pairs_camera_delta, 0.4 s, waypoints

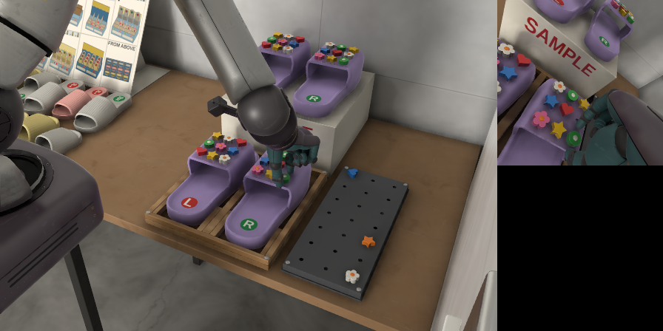R 68 16 941, 2 79 61, 50 -54 68, 17, tips 15 24 125, 16 70 126, 7 43 72, -10 41 63, -22 39 58. Base. Camera 656, 0 -80 -59

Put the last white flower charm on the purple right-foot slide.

position x=+0 y=-3 z=-2 grip=-1 thumb thumb_x=+0 thumb_y=+1 thumb_z=-1 index index_x=+0 index_y=+0 index_z=+0 middle middle_x=+0 middle_y=+1 middle_z=+2 ring ring_x=+0 ring_y=-1 ring_z=+3 little little_x=+0 little_y=+0 little_z=+1 | base forward=+0 left=+0 turn_left=+0.0
